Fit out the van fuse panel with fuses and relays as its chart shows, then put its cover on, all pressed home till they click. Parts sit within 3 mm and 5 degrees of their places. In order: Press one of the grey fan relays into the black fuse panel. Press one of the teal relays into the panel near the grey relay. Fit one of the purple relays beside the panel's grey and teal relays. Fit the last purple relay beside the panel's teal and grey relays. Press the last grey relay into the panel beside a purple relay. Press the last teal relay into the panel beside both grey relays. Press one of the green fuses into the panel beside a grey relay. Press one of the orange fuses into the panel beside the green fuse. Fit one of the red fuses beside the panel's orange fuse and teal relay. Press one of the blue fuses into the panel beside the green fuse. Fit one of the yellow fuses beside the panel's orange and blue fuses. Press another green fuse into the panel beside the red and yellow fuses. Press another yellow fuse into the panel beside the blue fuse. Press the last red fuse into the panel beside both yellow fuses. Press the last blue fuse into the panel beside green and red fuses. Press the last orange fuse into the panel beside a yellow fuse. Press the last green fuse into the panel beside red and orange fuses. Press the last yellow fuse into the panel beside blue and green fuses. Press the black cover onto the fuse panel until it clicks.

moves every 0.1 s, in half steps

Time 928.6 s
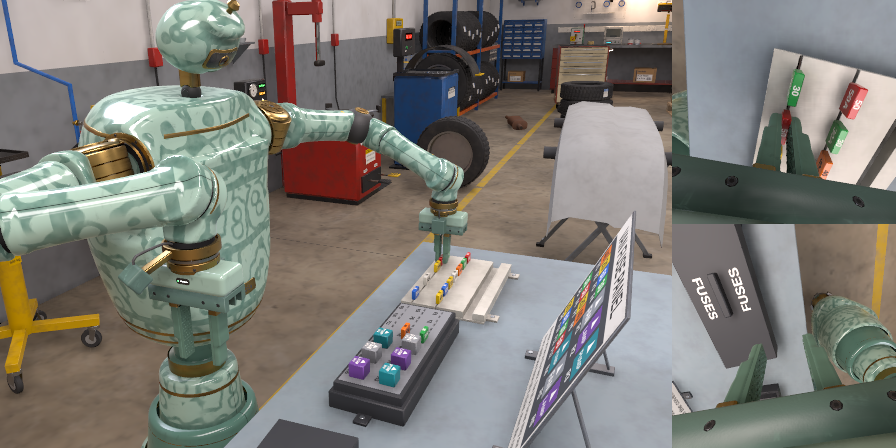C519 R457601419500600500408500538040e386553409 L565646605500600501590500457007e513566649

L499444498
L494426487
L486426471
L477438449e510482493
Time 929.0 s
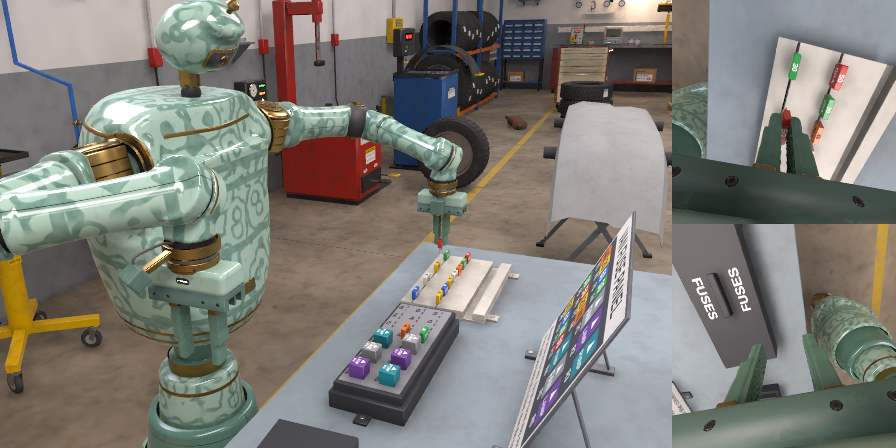C519 R457601420500600500408500538040e386553409 L563631601501600501590499457007e512563651

L468452426
L461470408
L456486397
L454494393
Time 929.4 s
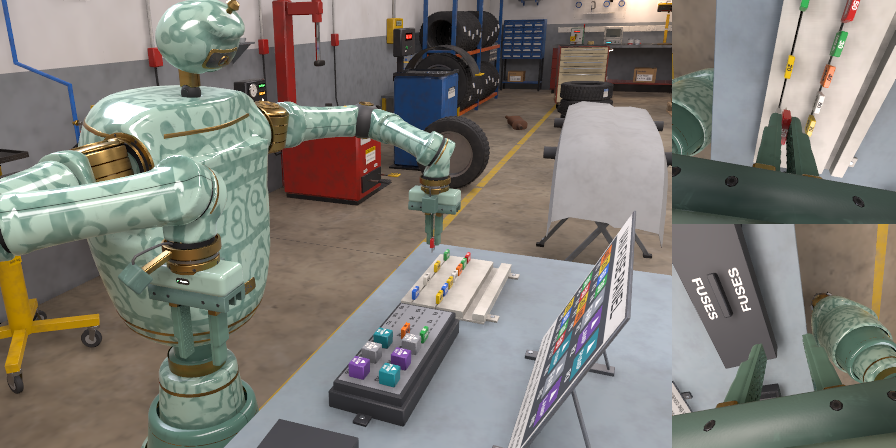C519 R457601419500600500408500538040e386553409 L555626582501600501590500457007e518562645

L454496393500500500500
L454496393
L455496395
L453496396
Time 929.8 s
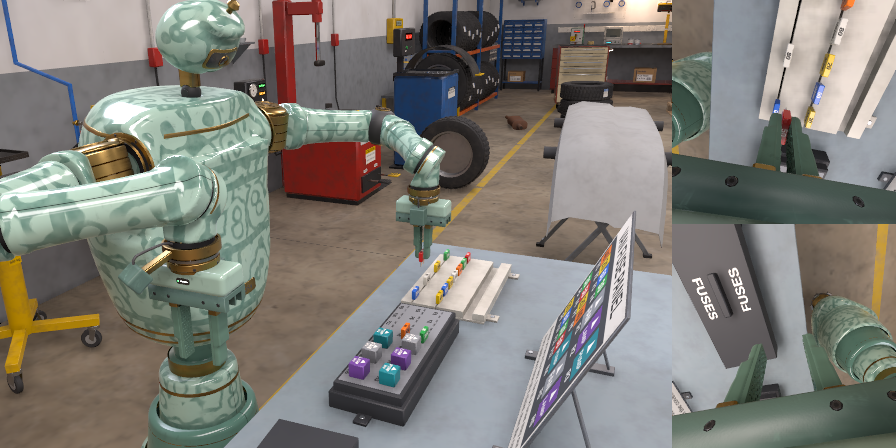C519 R457601419500600500408500538040e386553409 L546625560501600502590500457007e528564631

L452496394e541496411
L454496393
L455496395
L452496394
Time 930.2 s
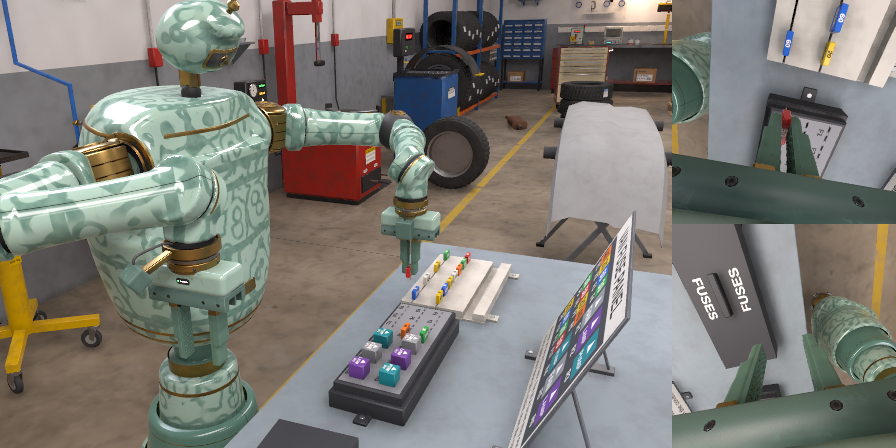C519 R457601419500600500408500538040e386553409 L536625537501600502590500457007e535563611

L455496395
L455496395
L454500398
L459514409
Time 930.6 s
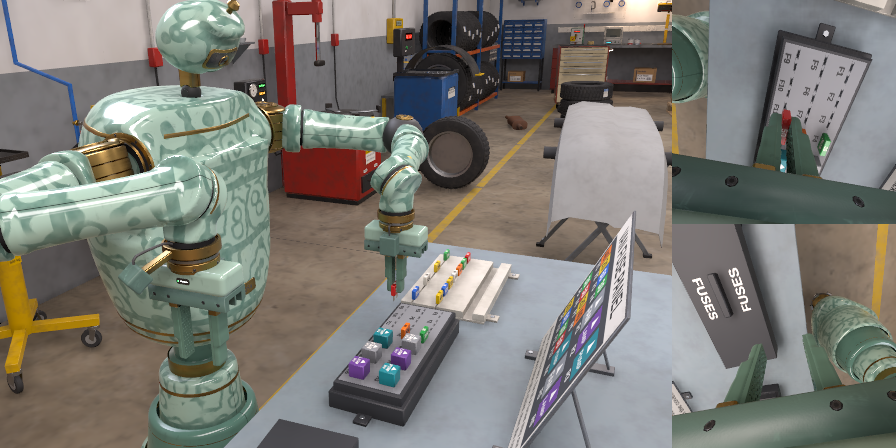C519 R457601419500600500408500538040e386553409 L527625516501600502590500457007e537563588

L467532425
L480546454
L489550478
L497532495
